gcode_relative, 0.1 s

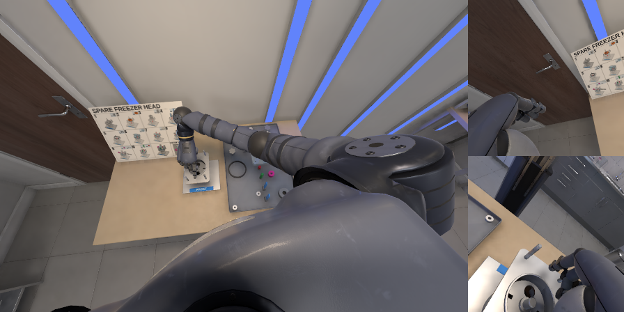R 445 -19 153, 1 4 -100, -91 42 1, 71, tips 15 -12 123, 15 105 124, 6 43 75, -10 40 66, -21 40 59. L 415 449 536, 0 0 -100, -100 0 0, 96, tips 15 12 123, 21 -106 124, 4 -106 125, -13 -107 122, -28 -104 102. Base. Head -29 62. Camera 106 -31 792, 41 -22 -89, -48 -88 0

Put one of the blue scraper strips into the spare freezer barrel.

T1 G91 G1 X-1.3 Y-1.4 Z11.9 A0.0 B0.0 C-1.2 S63.0
T1 M100 (thumb) 0.0 8.0 0.5
T1 M100 (index) 0.1 -5.9 0.5
